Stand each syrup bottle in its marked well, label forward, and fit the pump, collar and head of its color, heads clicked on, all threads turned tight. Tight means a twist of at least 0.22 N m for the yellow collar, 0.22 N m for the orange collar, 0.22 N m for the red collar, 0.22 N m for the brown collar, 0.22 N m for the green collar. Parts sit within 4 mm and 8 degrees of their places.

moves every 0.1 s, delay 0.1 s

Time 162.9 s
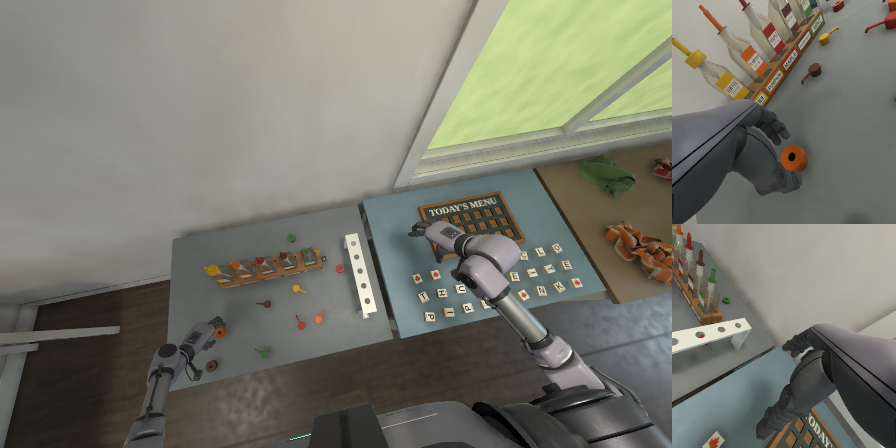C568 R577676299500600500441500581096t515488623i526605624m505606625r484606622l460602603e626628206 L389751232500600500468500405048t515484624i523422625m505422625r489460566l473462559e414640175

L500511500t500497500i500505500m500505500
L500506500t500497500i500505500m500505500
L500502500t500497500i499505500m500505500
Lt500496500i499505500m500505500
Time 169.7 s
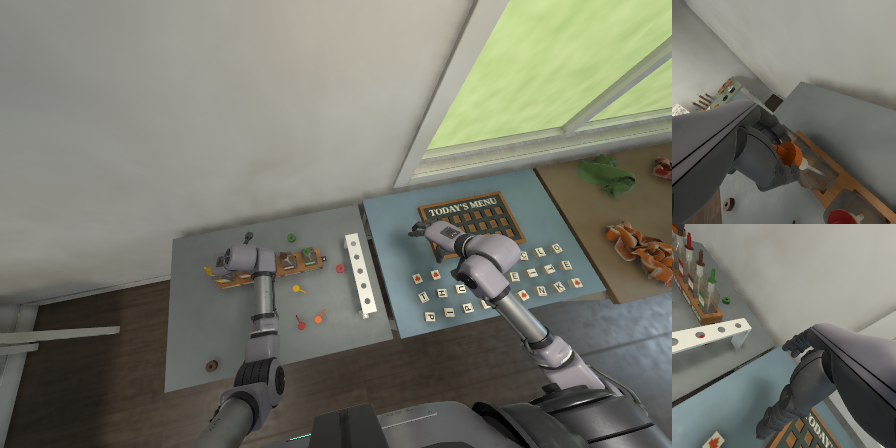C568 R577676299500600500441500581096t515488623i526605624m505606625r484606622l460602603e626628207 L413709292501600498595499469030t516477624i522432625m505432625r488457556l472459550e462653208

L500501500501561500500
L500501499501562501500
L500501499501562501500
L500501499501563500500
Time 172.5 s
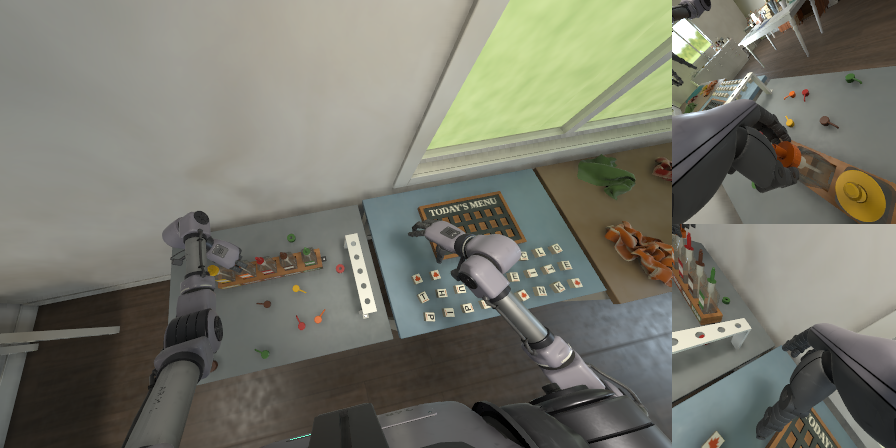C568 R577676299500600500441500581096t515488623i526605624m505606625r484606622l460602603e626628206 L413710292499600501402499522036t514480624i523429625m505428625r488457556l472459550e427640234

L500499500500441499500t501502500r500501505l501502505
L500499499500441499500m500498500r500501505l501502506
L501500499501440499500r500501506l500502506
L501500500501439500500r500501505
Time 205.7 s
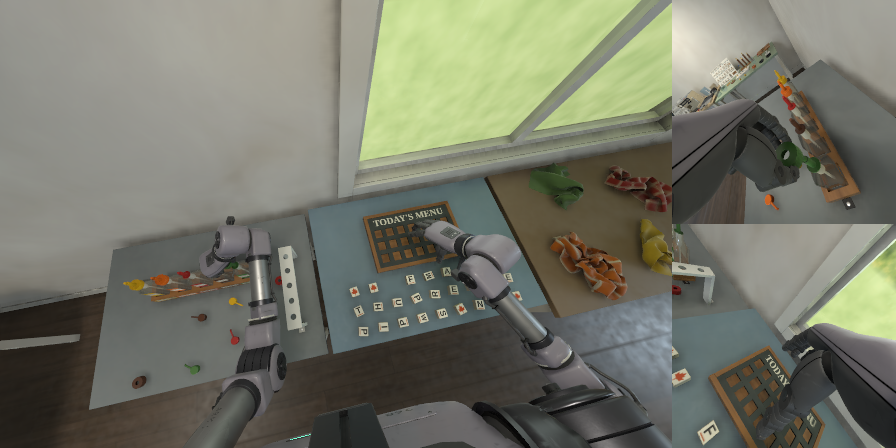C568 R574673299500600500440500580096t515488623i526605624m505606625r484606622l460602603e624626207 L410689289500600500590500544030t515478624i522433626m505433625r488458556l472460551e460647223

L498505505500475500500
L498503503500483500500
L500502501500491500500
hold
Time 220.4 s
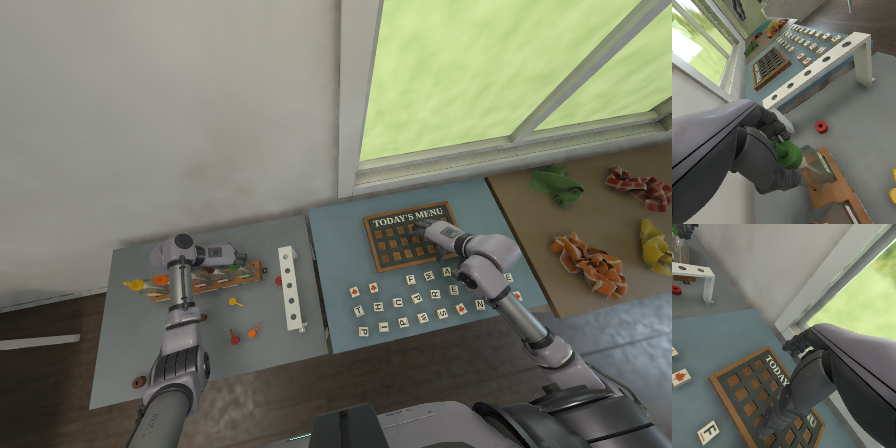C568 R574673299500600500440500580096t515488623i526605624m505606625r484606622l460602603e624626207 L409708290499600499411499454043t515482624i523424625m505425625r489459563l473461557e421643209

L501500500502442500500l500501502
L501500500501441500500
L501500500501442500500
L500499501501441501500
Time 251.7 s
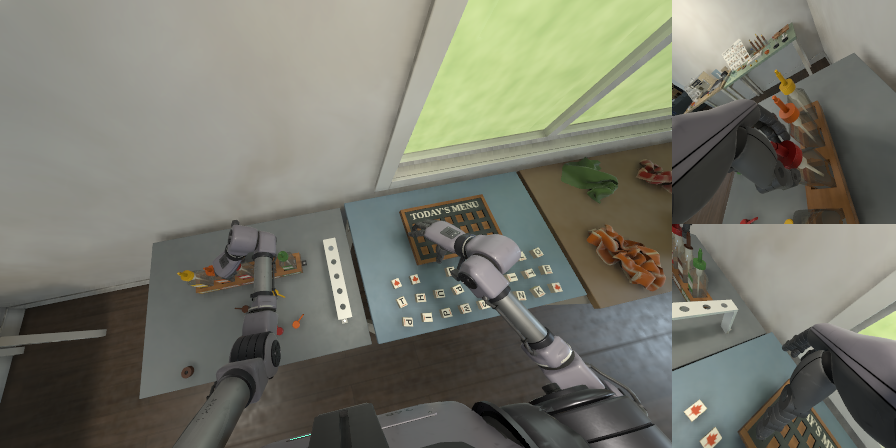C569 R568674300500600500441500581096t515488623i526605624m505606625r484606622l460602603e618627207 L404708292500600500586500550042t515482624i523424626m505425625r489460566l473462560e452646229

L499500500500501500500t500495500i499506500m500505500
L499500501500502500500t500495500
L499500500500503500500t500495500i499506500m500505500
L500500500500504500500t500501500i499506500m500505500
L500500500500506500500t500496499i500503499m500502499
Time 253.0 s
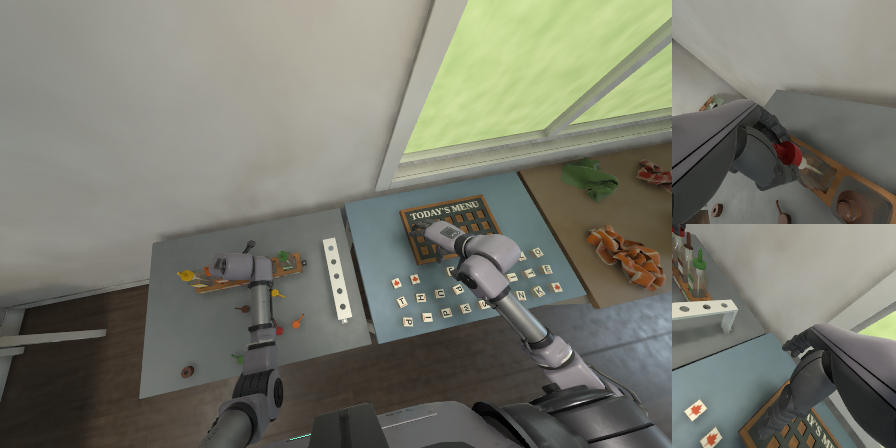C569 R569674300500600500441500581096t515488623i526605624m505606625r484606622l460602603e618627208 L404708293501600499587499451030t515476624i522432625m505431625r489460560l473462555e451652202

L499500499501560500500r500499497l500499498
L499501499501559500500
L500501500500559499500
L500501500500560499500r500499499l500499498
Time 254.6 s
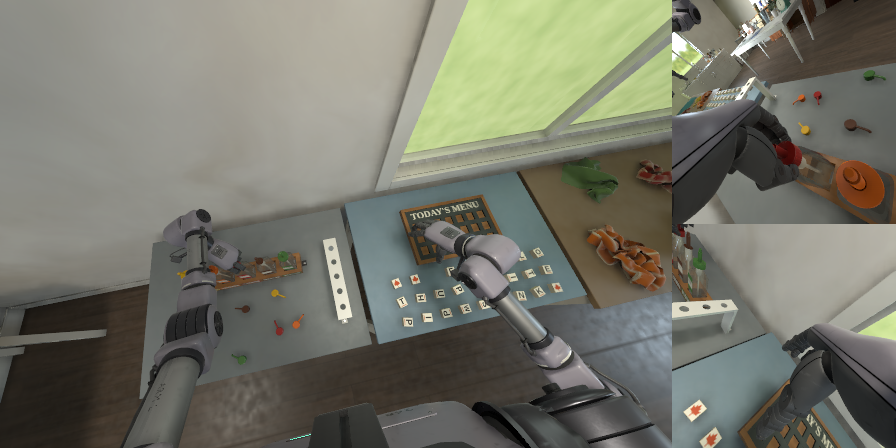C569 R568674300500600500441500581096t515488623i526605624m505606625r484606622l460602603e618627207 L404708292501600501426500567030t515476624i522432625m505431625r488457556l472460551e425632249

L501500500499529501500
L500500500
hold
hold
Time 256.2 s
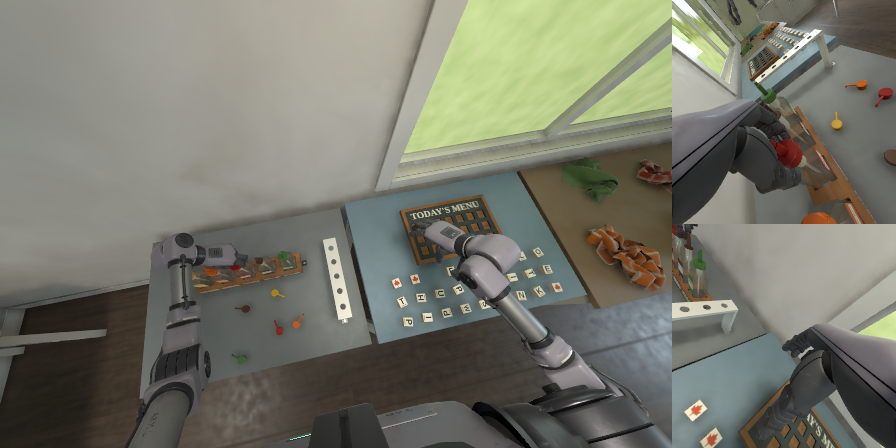C569 R568674300500600500441500581096t515488623i526605624m505606625r484606622l460602603e618627208 L404708293499600499409499458043t515482624i523424626m505424625r489460563l473463556e414644215

L501500499501437499500m500501500r500500502l500500503
L500500499502437500500
L500500500502437501500r500500501
L501500501501438501500
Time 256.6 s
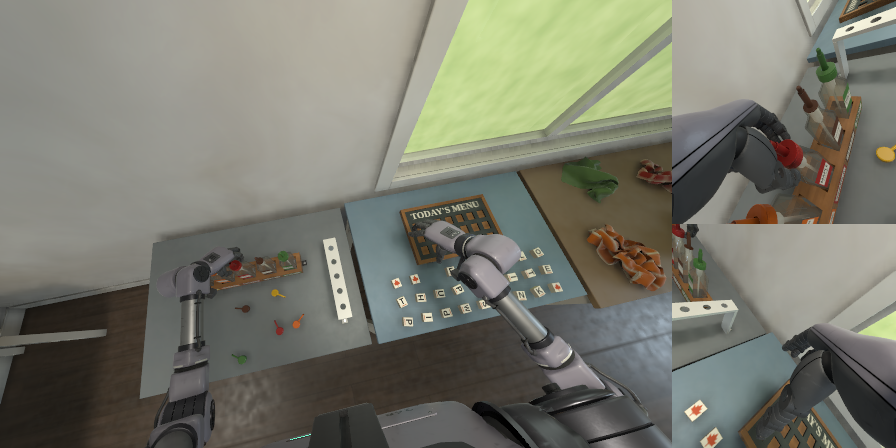C569 R568674300500600500441500581096t515488623i526605624m505606625r484606622l460602603e618627208 L404709292500600499475499403042t515482624i523425626m505425625r489460565l473463559e424649195

L501499501501438501500
L500499501501437501500
L500500500500439502500
L500500501500438502500
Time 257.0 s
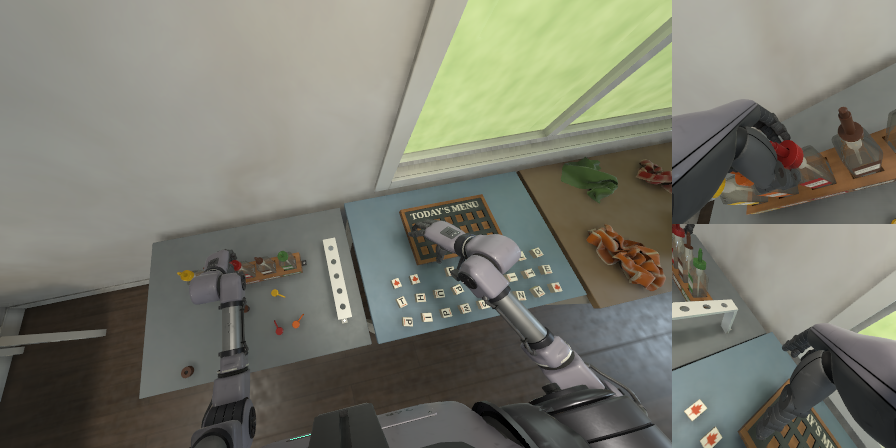C569 R568674300500600500441500581096t515488623i526605624m505606625r484606622l460602603e618627207 L404708292502600499558499418042t515482624i523425626m505425625r489460566l473463559e445652197

L501500501500438502500
L501499501500437502500
L500499501499437501500
L500499501499438501500
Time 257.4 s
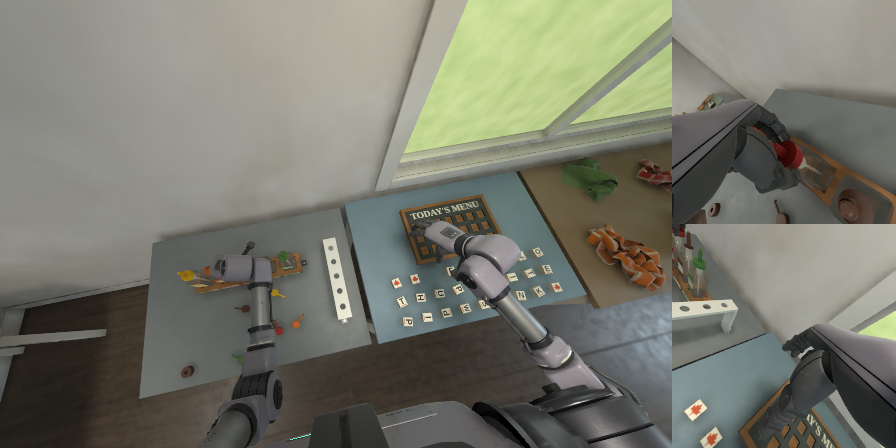C569 R568674300500600500441500581096t515488623i526605624m505606625r484606622l460602603e618627207 L404709292501600501600499491042t515482624i523425626m505425625r489460566l473463559e454651212

L499499501499437501500
L500499501499438501500
L499498500498438500500
L499498500498439500500
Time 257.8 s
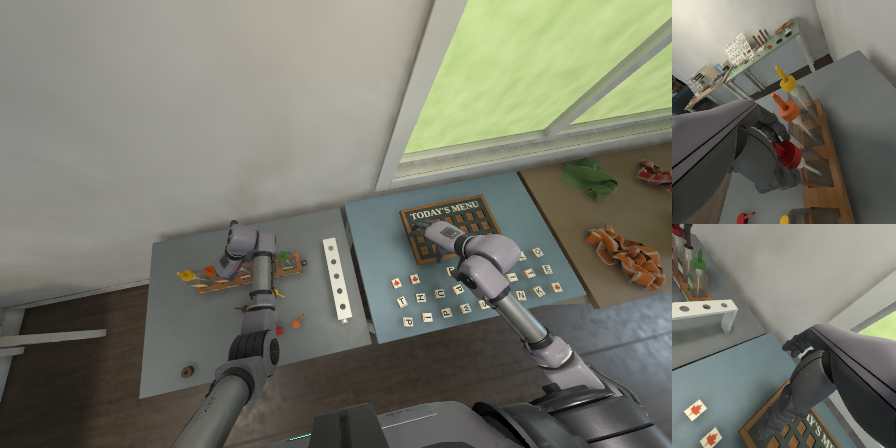C569 R568674300500600500441500581096t515488623i526605624m505606625r484606622l460602603e618627207 L404709293500600501570499571042t515482624i523425626m505425625r489460566l473463559e449644235

L499498500498444500500
L500498499499453500500
L501498499499470500500
hold
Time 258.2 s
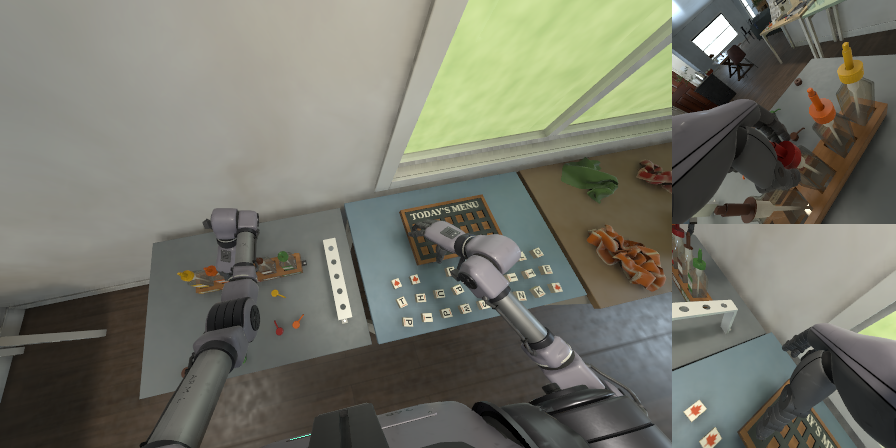C569 R568674300500600500441500581096t515488623i526605624m505606625r484606622l460602603e618627207 L404708292499600500513500599042t515482624i523425626m505425625r489460566l473463559e440635248

L501500500499498499500
hold
hold
Lt500498500i500503500m500502500
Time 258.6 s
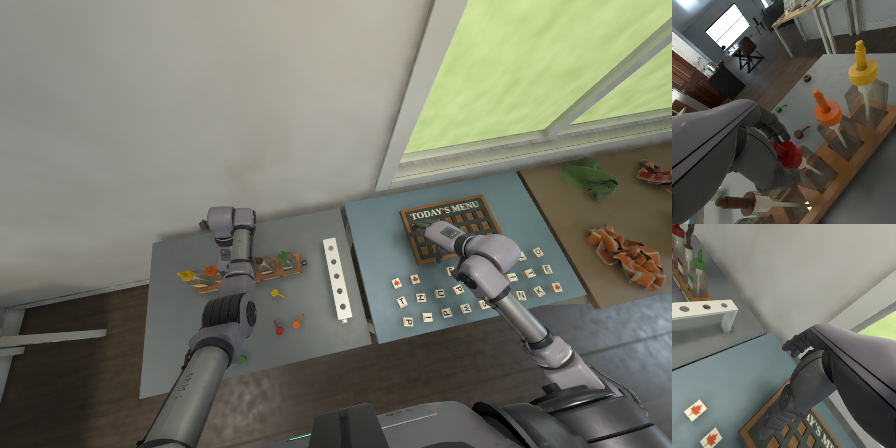C569 R568674300500600500441500581096t515488623i526605624m505606625r484606622l460602603e618627207 L404708293500600500511500599042t515482624i523425626m505425625r489460566l473463559e439634249

L500500500500501500500t500495500i499506500m500505500
L500500500500502500500i499506500m500505500
L500500500500503500500t500495500i499506500m500505500
L500501500500504500500t501500500i500502500m500505500
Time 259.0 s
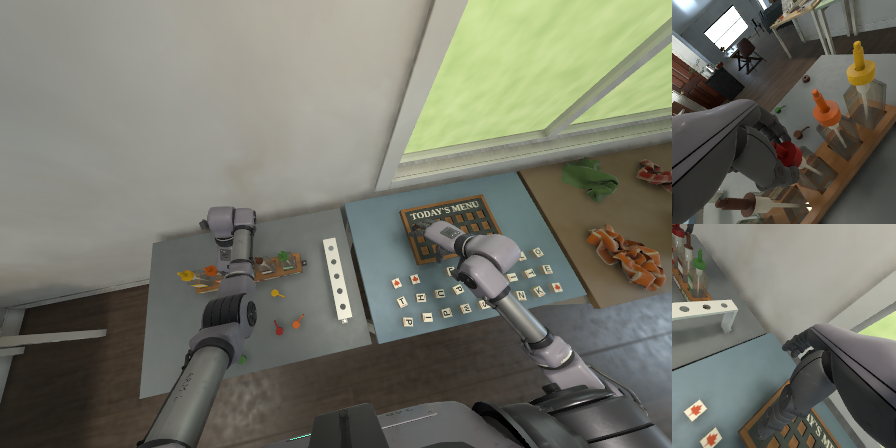C569 R568674300500600500441500581096t515488623i526605624m505606625r484606622l460602603e618627207 L404708292500600499514501599034t515478625i523430626m505430625r489460566l473463559e439635249

L500501500500506500500t501495499i500504499m500502499
L500500501500511500500t501485497i499508498m500505498r500500498l500500498
L501500500500519500500t501475493i499512496m500509496r500500497
L501501500501536500500t502473492i499514496m500511496l500500497
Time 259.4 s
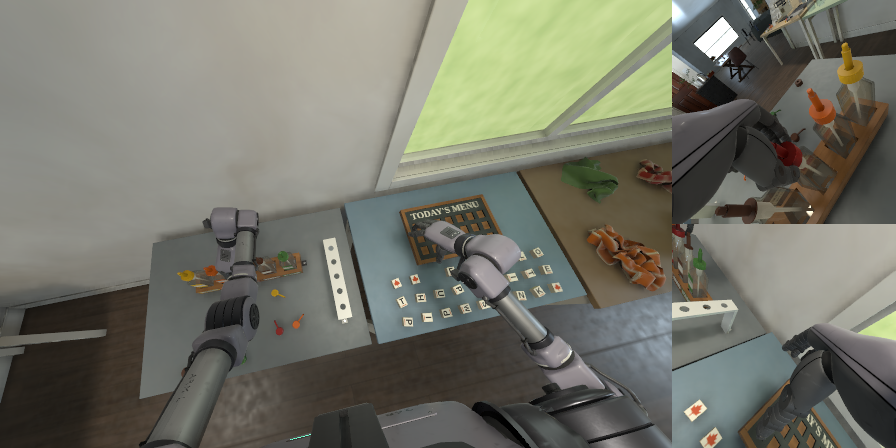C569 R568674300500600500441500581096t515488623i526605624m505606625r484606622l460602603e618627207 L404708293500600500529500596031t515477624i522431626m505431625r489460564l473463558e442637246

L500501500501551500500i499515496m500512496r500500497
L501501500500559500500r500500497l500500498
L501501500500560501500l500500498
L501501500500561501500r500500497l500500498
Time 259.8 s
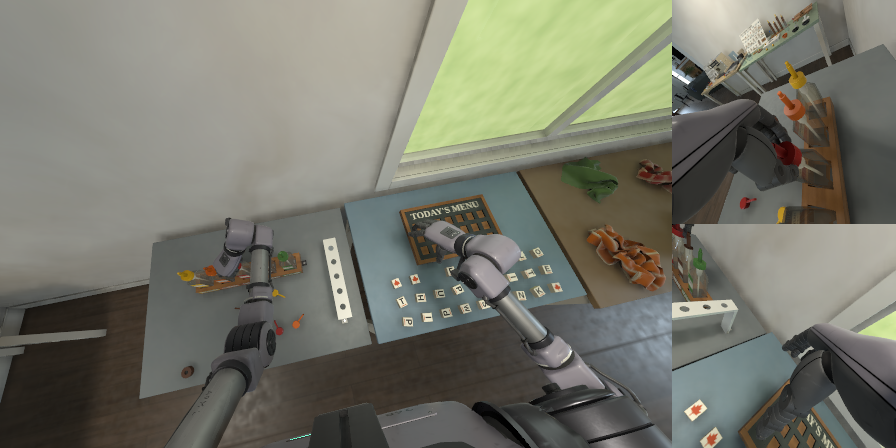C569 R568674300500600500441500581096t515488623i526605624m505606625r484606622l460602603e618627208 L404708293500600500588500548030t515476624i522431625m505431625r489460561l473463555e451646229

L500501500501560500500
L500501500501561500500r500499497l500499498
L500501499501561500500
L500501499501561500500
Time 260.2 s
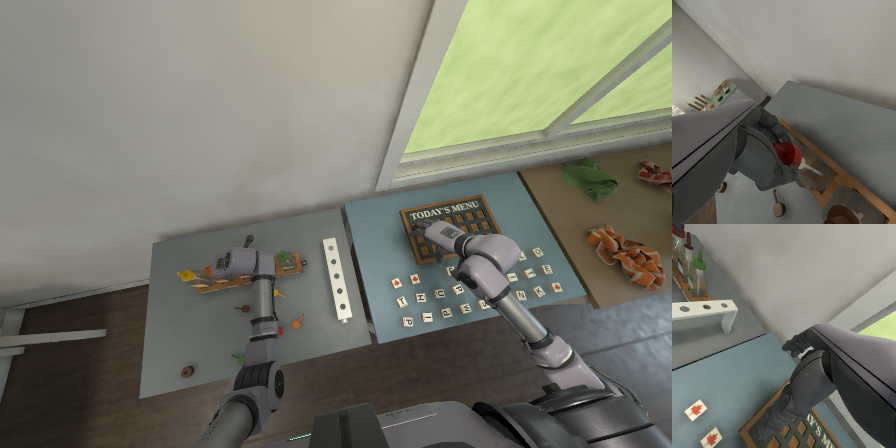C569 R569674300500600500441500581096t515488623i526605624m505606625r484606622l460602603e618627208 L404709293500600499594499467030t515476624i522432625m505431625r488459557l473462553e453652208

L500501499501562500500t502474492r500499499l500499499
L500501500501561500500
L500501500501561499500
L499501500501561499500r500499499l500499499
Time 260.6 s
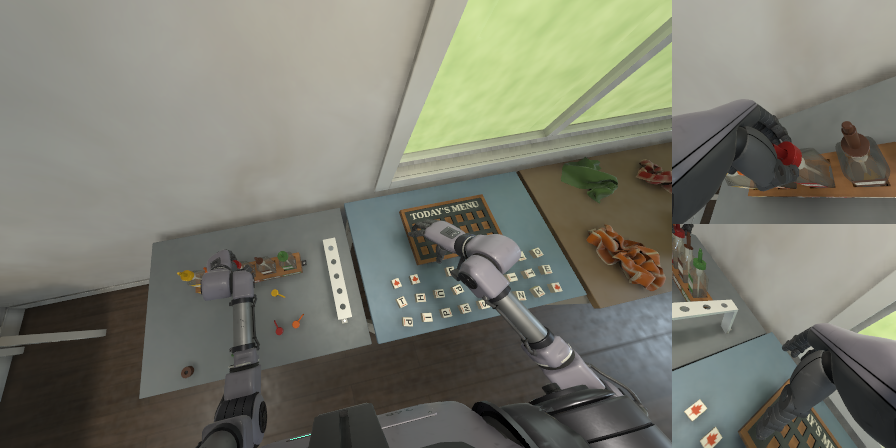C569 R568674300500600500441500581096t515488623i526605624m505606625r484606622l460602603e618627208 L404709293500600499536499407030t515476624i522432625m505431625r488458557l472461552e441652195

L499501500500562499500
L500501500500561499500
L500501500500562498500
L499501499500561498500
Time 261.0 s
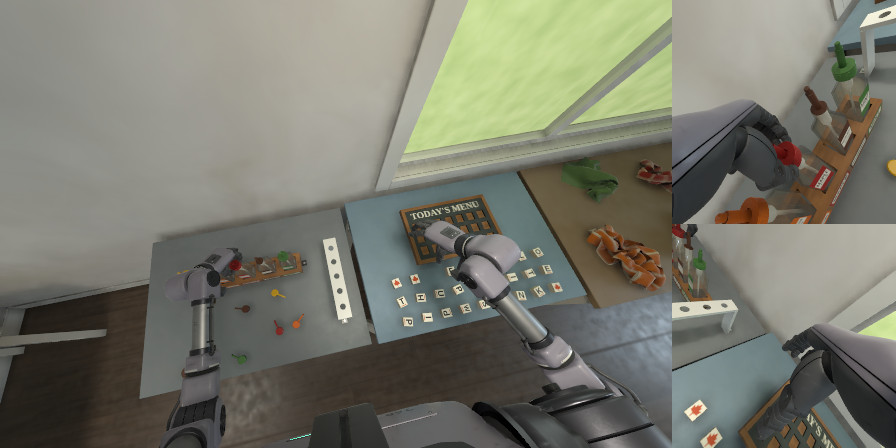C569 R568674300500600500441500581096t515488623i526605624m505606625r484606622l460602603e618627207 L404709293499600499454499411030t515476624i522432625m505431625r488457556l472460551e420648199

L499501500500562498500
L500501500500562499500
L500501500499562499500
L500501500499560499500
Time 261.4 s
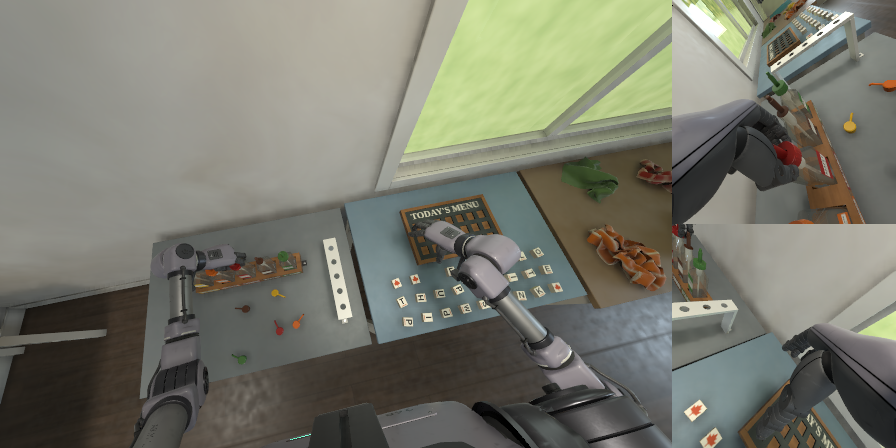C569 R568674300500600500441500581096t515488623i526605624m505606625r484606622l460602603e618627207 L404709292499600501402499479030t515476624i522432625m505431625r488457556l472460551e415642221

L500501500499560499500
L500501500499561500500
L501501500498560500500
L501501500498556500500
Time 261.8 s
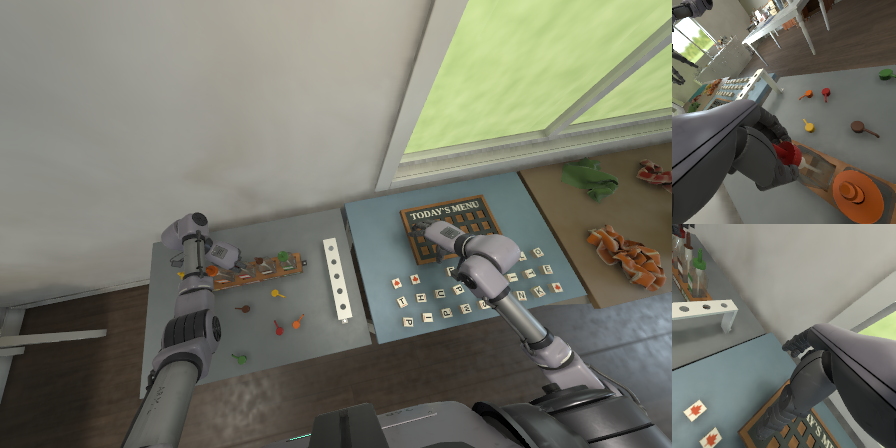C569 R568674300500600500441500581096t515488623i526605624m505606625r484606622l460602603e618627207 L404709292500600501419500558030t515476624i522432625m505431625r488457556l472460551e423633246

L501500500499547500500
L501500499499529501500
hold
L501500501
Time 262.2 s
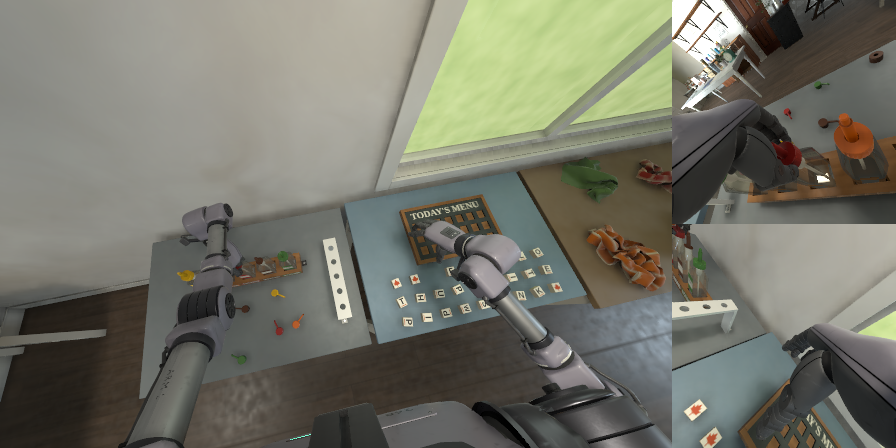C569 R568674300500600500441500581096t515488623i526605624m505606625r484606622l460602603e618627207 L404709292500600500452500588030t515476624i522432625m505431625r488457556l472460551e429630253

L501500501500500500500
Lt501480495i499511497m500509497
L500501500500499500500t500493499i500504499m500503499
L500501500500498500500t500501500i500499500m500499500
L500500500500494500500
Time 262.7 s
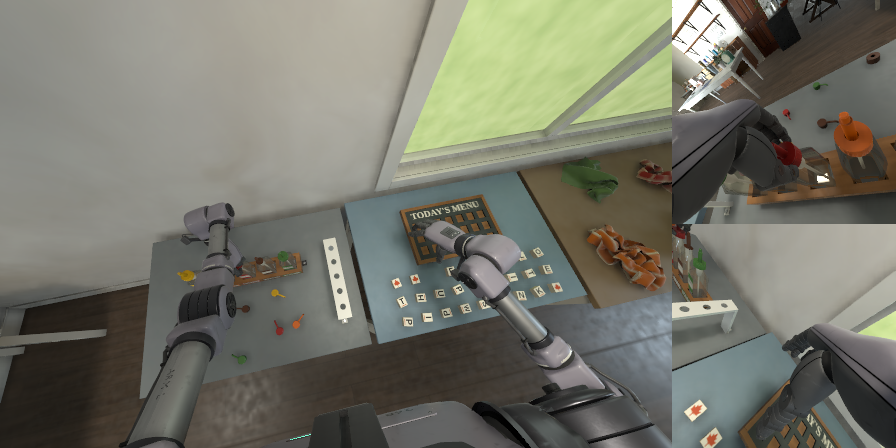C569 R568674300500600500441500581096t515488623i526605624m505606625r484606622l460602603e618627207 L404709293500600500451500587032t515477625i522431626m505431625r488457556l472460551e429629253

L501501499500486500500i500499500m500499500
L501501500500467500500t500501500i500499500
L500500500500450500500t500503500i500497500m500497500
L499500500500440500500t500505500i501494500m500495500r500501503l500501502
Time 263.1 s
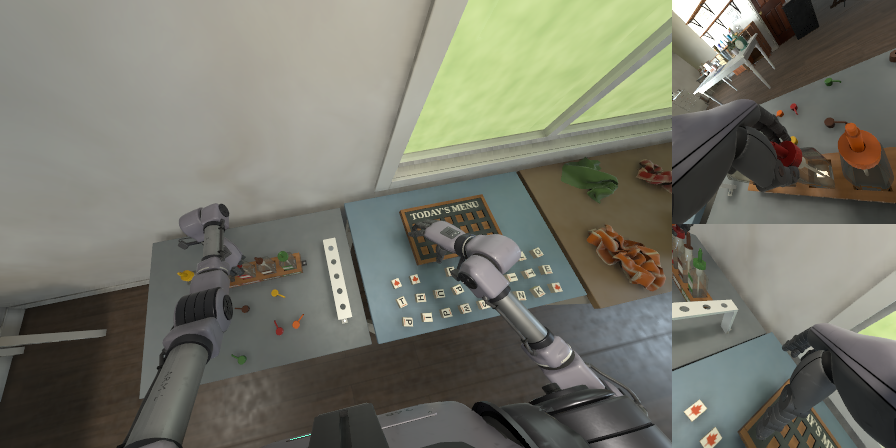C569 R569674300500600500441500581096t515488623i526605624m505606625r484606622l460602603e618627207 L404709293500600500426500568035t514479624i523429626m505429625r488457556l472460551e424632247

L499500499501438500500t500503500m500496500r500501505l500502505
L500500500501438499500i500498500r500501505l501502506
L500499499501437499500t501499500r500501505l500501505
L501500499501438499500r500501505l500500504
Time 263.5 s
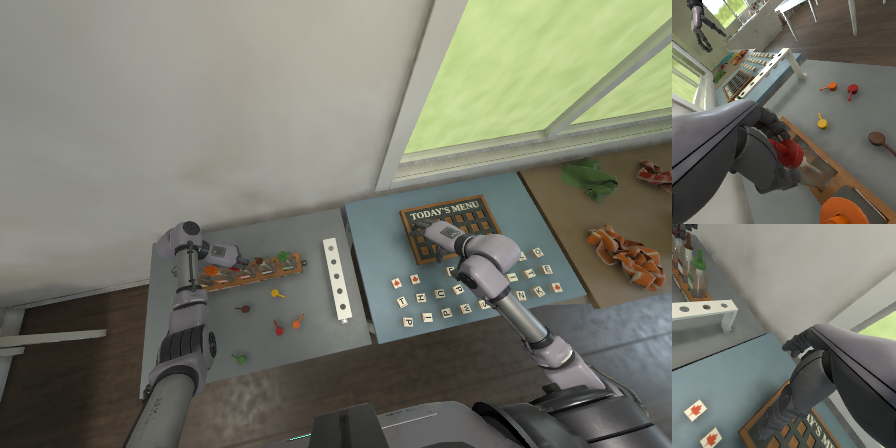C569 R568674300500600500441500581096t515488623i526605624m505606625r484606622l460602603e618627208 L404709293499600499401499488043t514482624i523424626m505425625r488458561l473462556e415642222

L501500499501437499500i500501500r500501504
L501500500501438500500r500501503
L500500500502438500500
L501500500502438500500
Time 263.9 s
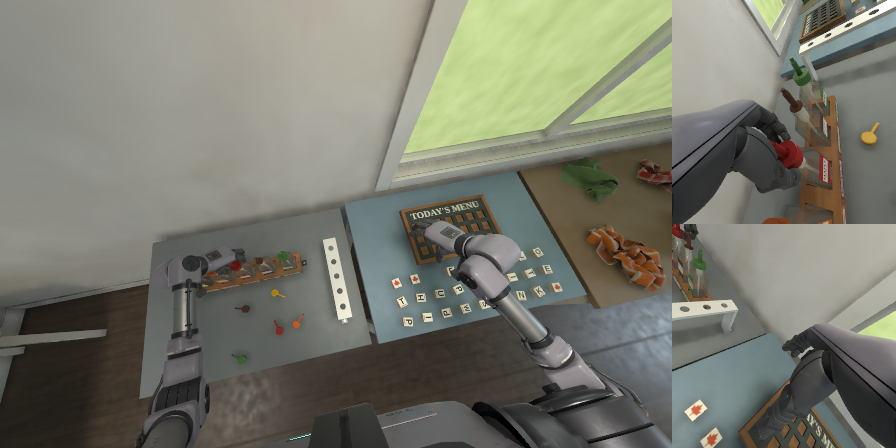C569 R568674300500600500441500581096t515488623i526605624m505606625r484606622l460602603e618627208 L404709293500600498446498416042t515481624i523425626m505425625r489460566l473462559e420648199

L500500500501437501500
L500499501501438501500
L501499501501438501500
L501500500500438502500
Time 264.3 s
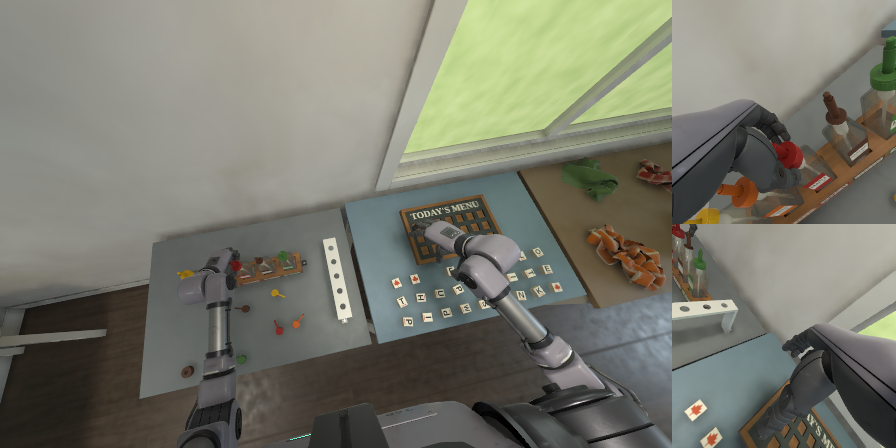C569 R568674300500600500441500581096t515488623i526605624m505606625r484606622l460602603e618627208 L404709293502600499531499405042t515481624i523425626m505425625r489460566l473462559e441652195

L501500501500439502500
L500499501500438502500
L499499501499436502500
L500499501499438501500
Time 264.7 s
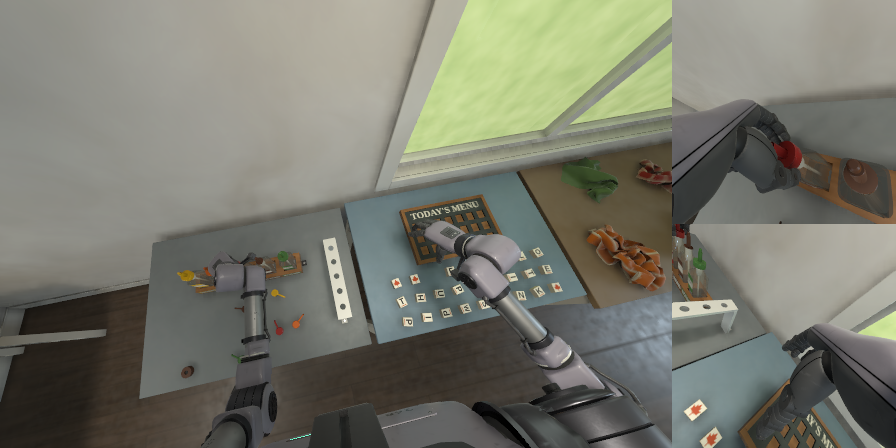C569 R568674300500600500441500581096t515488623i526605624m505606625r484606622l460602603e618627207 L404709293501600500592499461042t515481624i523425626m505425625r489460566l473462559e453652208

L500499501499437501500
L500499500499438501500
L499499500499438501500
L499498500498438500500
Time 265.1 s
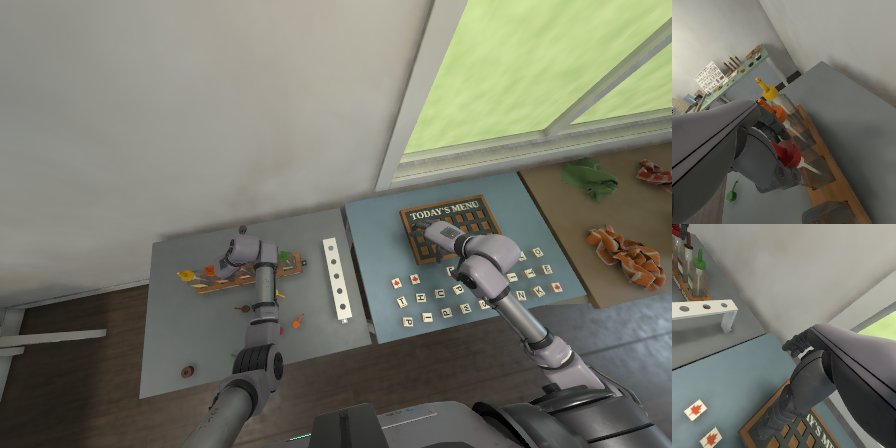C569 R568674300500600500441500581096t515488623i526605624m505606625r484606622l460602603e618627207 L404710293501600501589499546042t515481624i523425626m505425625r489460566l473462559e451646230

L499498500498438500500
L500498500498443500500
L500498499498452500500
L500498499499470499500
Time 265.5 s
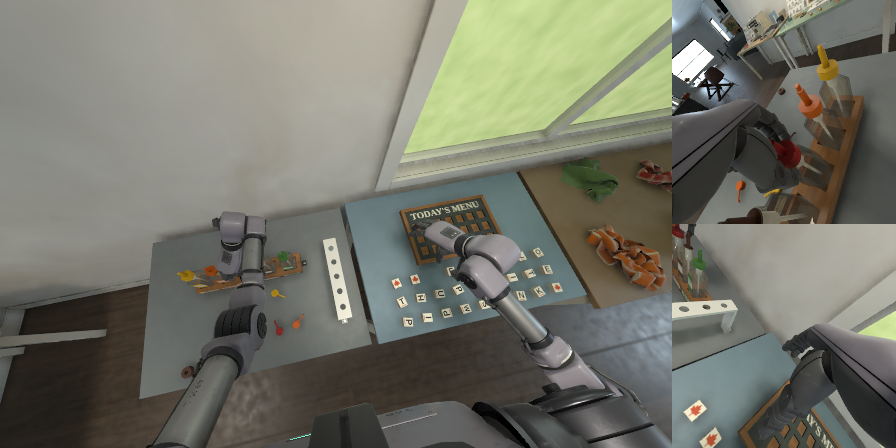C569 R568674300500600500441500581096t515488623i526605624m505606625r484606622l460602603e618627207 L404710293500600501526499596042t515481624i523425626m505425625r489460566l473462559e441636248

hold
hold
L500500500499500500500
hold
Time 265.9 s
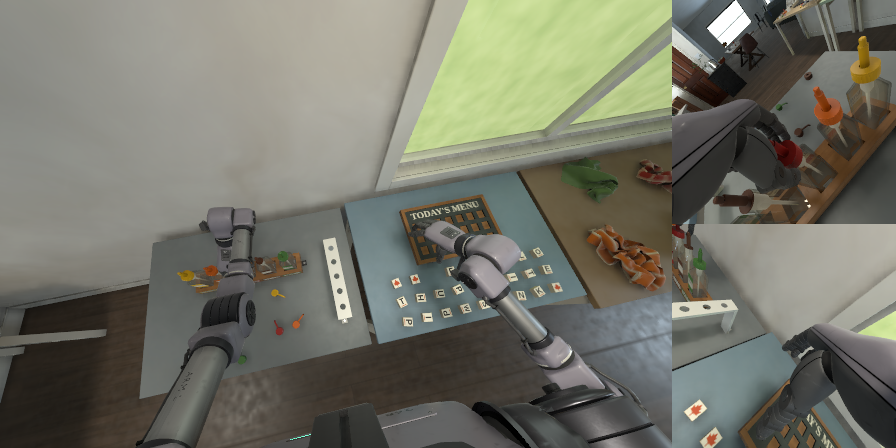C569 R568674300500600500441500581096t515488623i526605624m505606625r484606622l460602603e618627207 L404709293500600500509500600042t515481624i523425626m505425625r489460566l473462559e439634250

L500500500
Lt500498500i500503500m500502500
Lt500495500i499506500m500505500
L500500500501501500500i499506500
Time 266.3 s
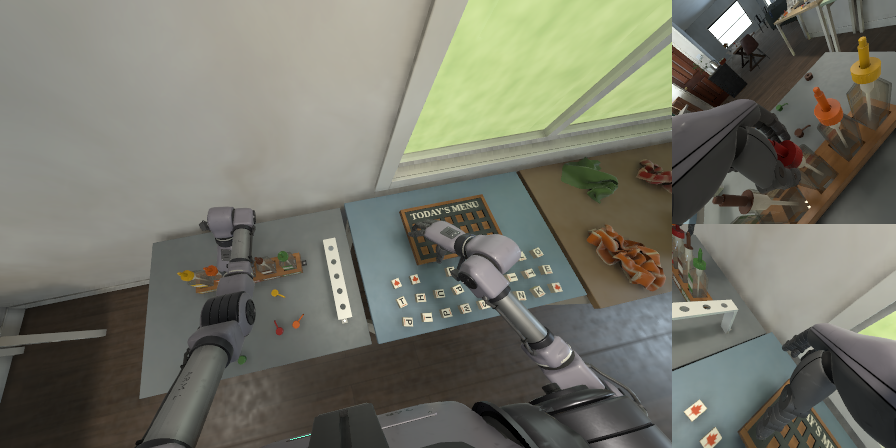C569 R568674300500600500441500581096t515488623i526605624m505606625r484606622l460602603e618627207 L404709292500600500509500600040t515480624i523427626m505426625r489460566l473462559e439634250

L500500500501502500500t500495500i499506500m500505500
L500500499500503500500t500501500i500501499m500505500
L500500500500504500500m500505500
L500500500500506500500t500491498i499507499m500503499
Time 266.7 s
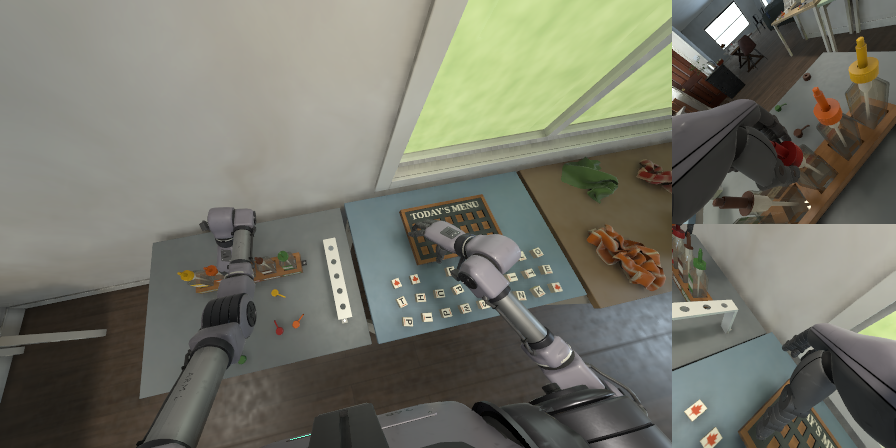C569 R568674300500600500441500581096t515488623i526605624m505606625r484606622l460602603e618627208 L404709292500600500512500599034t515479625i523430626m505431626r489460566l473462559e439635249

L500500500500511500500t502475493i499514497m500507496r500500497l500500498
L500500501500519500500t502469490i499516496m500510495
L501501501500535500500m500511496r500500497l500500497
L500501501500551500500t503472491i499517495r500500497
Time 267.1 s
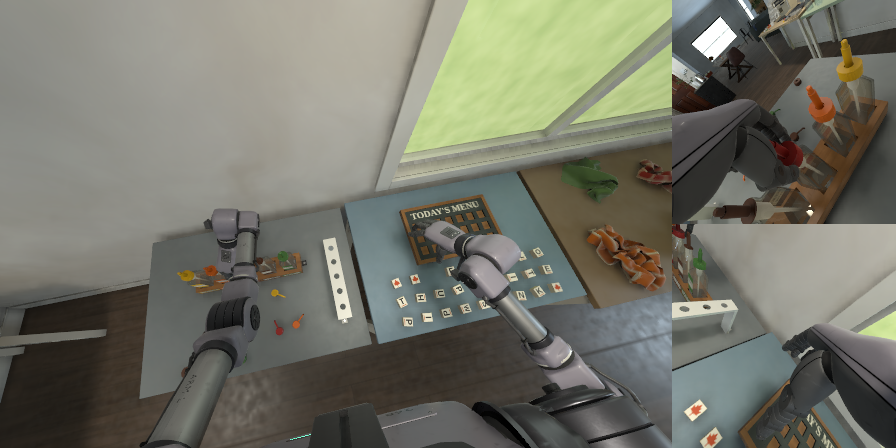C569 R568674300500600500441500581096t515488623i526605624m505606625r484606622l460602603e618627207 L404709293500600500532500595030t515476624i522431626m505432625r489460564l473462558e444638244

L501501499500560500500t504471491i499518495m500512496r500500497l500500498
L500501499501561500500t504467488i498520494m500514494r500500497l500500498
L500501500501562500500t505463486i498522493m500516494r500500497l500500498
L500501500501560501500t505462484i498523492m500517493l500499498
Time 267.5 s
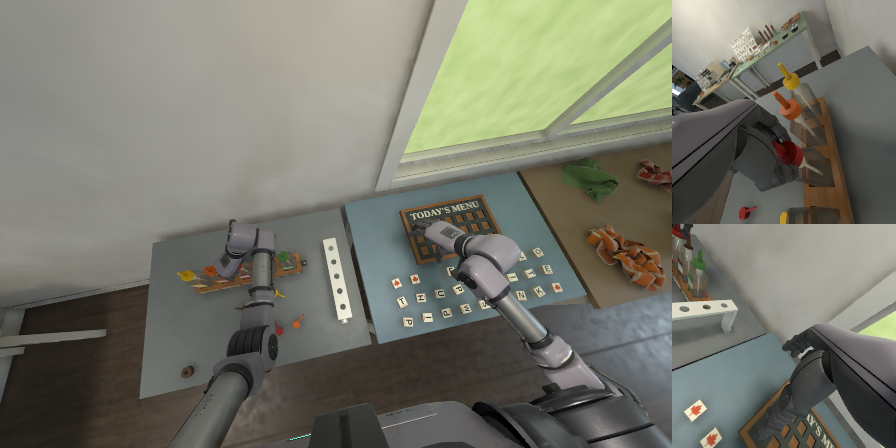C569 R568674300500600500441500581096t515488623i526605624m505606625r484606622l460602603e618627208 L404709292501600500591499541029t515476624i522431626m505432625r489460560l473462555e453648224

L501501500501562501500m500516493r500499497l500499498
L500501499501561500500l500499498
L500501500501561500500
L500501500501561500500r500499499l500499498
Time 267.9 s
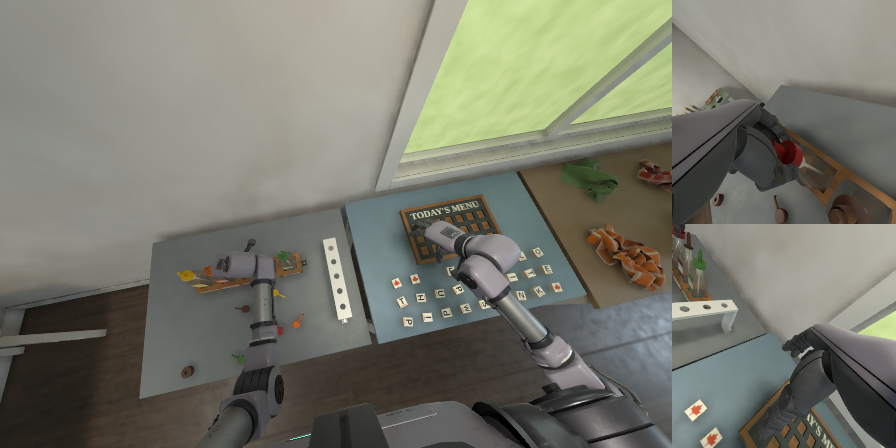C569 R568674300500600500441500581096t515488623i526605624m505606625r484606622l460602603e618627208 L404710292500600499590499457029t515475624i522431626m505433625r488459557l473461552e452652203

L500501500501562499500
L500501500500562499500
L500501500500561499500
L501501500501562499500
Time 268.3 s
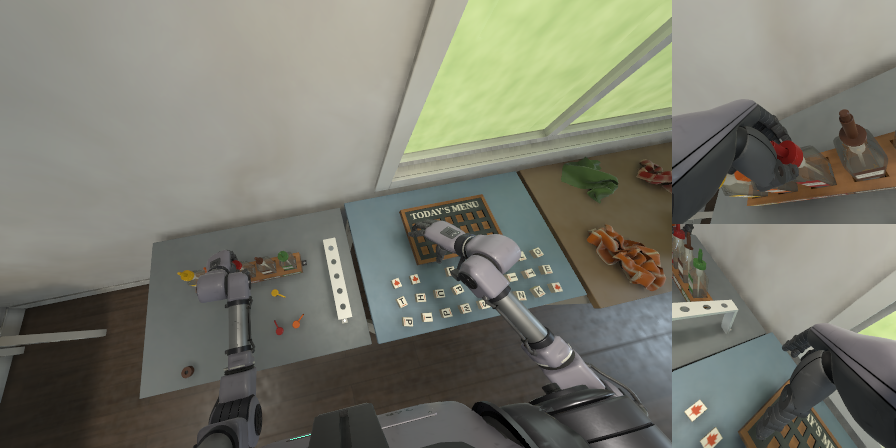C569 R568674300500600500441500581096t515488623i526605624m505606625r484606622l460602603e618627208 L404710292499600499526499403029t515476624i522431626m505433625r488458556l472460551e436652194

L501501500501561498500
L501501500500562498500
L501501500499561498500
L501501500499560499500
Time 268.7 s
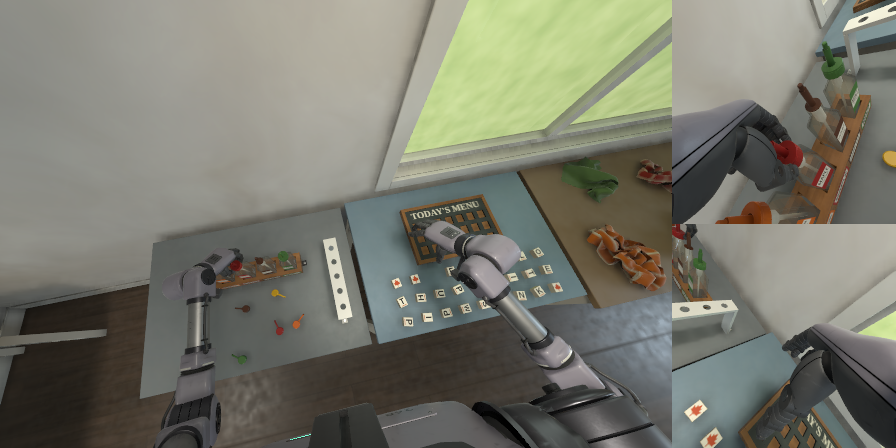C569 R568674300500600500441500581096t515488623i526605624m505606625r484606622l460602603e618627207 L404710293498600500443499418029t515476624i522431626m505433625r488458556l472460551e417647203

L501500500500555498500
L501500500500548498500
L501500500499539499500
L501500500499532499500
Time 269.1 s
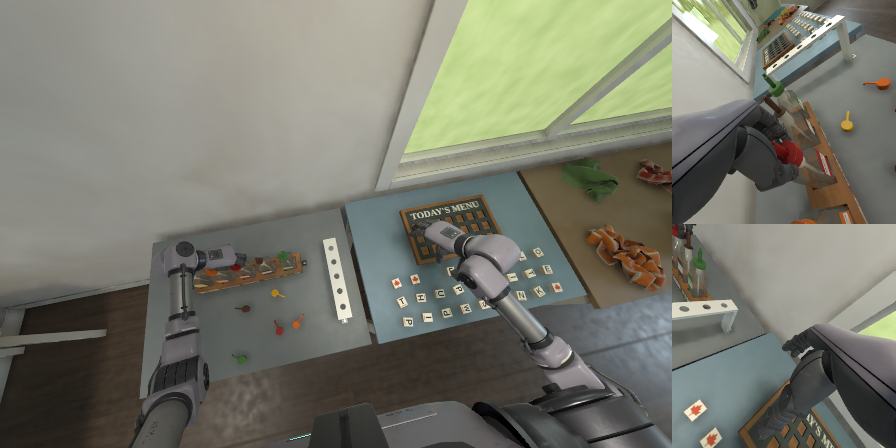C569 R568674300500600500441500581096t515488623i526605624m505606625r484606622l460602603e618627207 L404710293499600501403500477029t515476624i522431626m505433625r488458556l472460551e415642223

L501500500499528499500
L501500500499526500500
L501500499499526500500
L501500499499526500500
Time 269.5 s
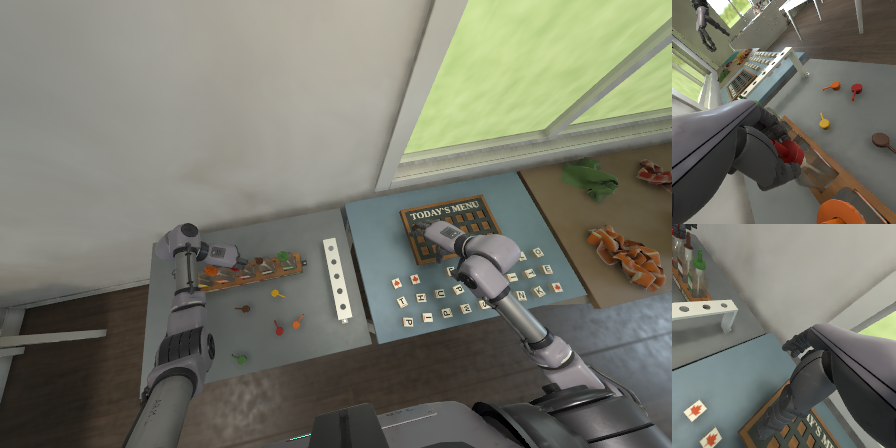C569 R568674300500600500441500581096t515488623i526605624m505606625r484606622l460602603e618627207 L404710293500600501401500515029t520475624i522431626m505434624r488458556l472460551e418638235

L500500498499521500500t497463485i498524492m500513495r500499500
L500500499500491500500
L499500498
Lt494463485
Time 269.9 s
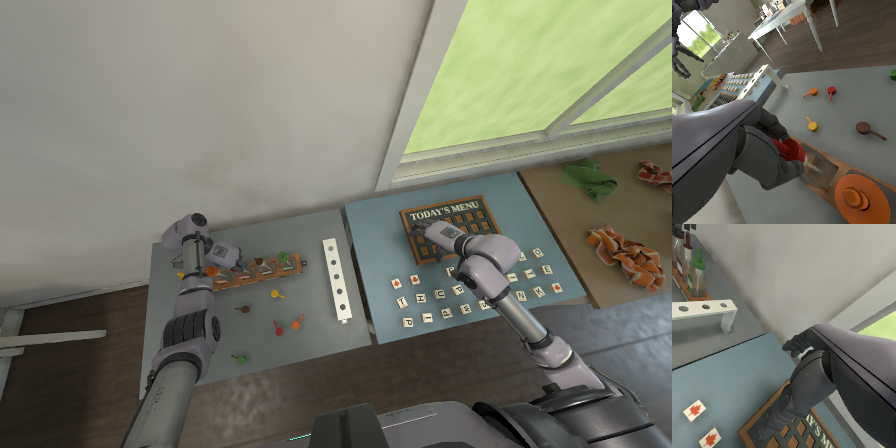C569 R568674300500600500441500581096t515488623i526605624m505606625r484606622l460602603e618627207 L404710293500600501402500522028t520475624i522430626m505434625r488457556l472460551e418638235

hold
hold
hold
L500500500500500500500t498480495i499513497m500508498
